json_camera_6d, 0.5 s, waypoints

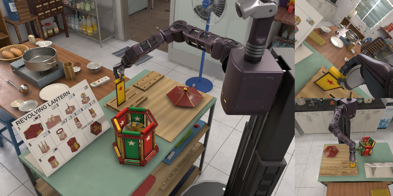R -157 -111 1486, 0 79 62, -78 -38 49, 8, tips 12 26 104, 20 47 105, 5 47 105, -8 33 53, -17 31 48. Base. Camera 1049, 0 -78 -62
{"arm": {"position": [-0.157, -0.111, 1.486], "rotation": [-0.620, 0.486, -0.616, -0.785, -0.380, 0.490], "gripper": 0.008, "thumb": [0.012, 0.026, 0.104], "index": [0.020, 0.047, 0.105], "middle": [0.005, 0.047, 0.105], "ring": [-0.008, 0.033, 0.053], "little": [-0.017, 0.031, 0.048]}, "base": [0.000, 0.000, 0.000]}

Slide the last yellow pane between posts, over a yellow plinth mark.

{"arm": {"position": [-0.154, -0.139, 1.457], "rotation": [-0.599, 0.496, -0.629, -0.800, -0.366, 0.475], "gripper": 0.000, "thumb": [0.013, 0.033, 0.102], "index": [0.019, 0.043, 0.103], "middle": [0.005, 0.043, 0.103], "ring": [-0.008, 0.033, 0.053], "little": [-0.017, 0.032, 0.048]}, "base": [0.000, 0.000, 0.000]}
